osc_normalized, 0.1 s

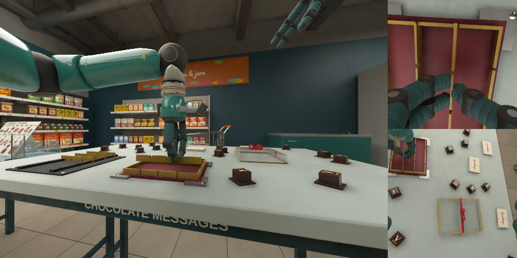R 595 -89 370, 21 58 -79, 93 13 34, 126, tips 0 -75 146, 12 74 147, -12 74 147. L 469 189 43, 7 1 -100, -99 -14 -7, 0, tips 0 6 144, 12 -7 146, -12 -7 146. Base. Head 20 0. Camera 177 31 111, 94 35 0, 35 -94 0

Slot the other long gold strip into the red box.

[0.000, 0.000, 0.000, 0.000, 0.000, 0.000, -1.00, 0.000, 0.000, 0.000, 0.000, 0.000, 0.000, 0.000, 0.000, 0.000, 0.000, 0.000, -0.013, 0.009, -0.004, 0.000, 1.00, 0.000, 0.000, 0.000, 0.000, 0.000, 0.000, 0.000, 0.000, 0.000, 0.000, 0.000, 0.000, 0.000, 0.000]
